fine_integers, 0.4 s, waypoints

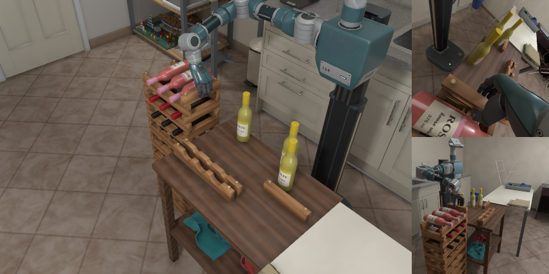R 381 -438 186, 1 -24 -97, -1 97 -24, 40, tips 15 19 124, 21 74 125, 4 75 126, -12 75 122, -27 77 109. Base. Camera 1253 636 1146, -48 -57 -67, -76 65 -1
38072,-43831,18570,-165,31146,-3793,3998,1483,1930,12436,2128,7396,12539,400,7460,12552,-1242,7490,12155,-2742,7674,10914,0,0,0

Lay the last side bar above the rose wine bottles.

40696,-41768,22491,884,31450,-3833,4099,1492,1958,12435,2127,7456,12538,449,7518,12549,-1243,7481,12152,-2732,7734,10913,3,1,1
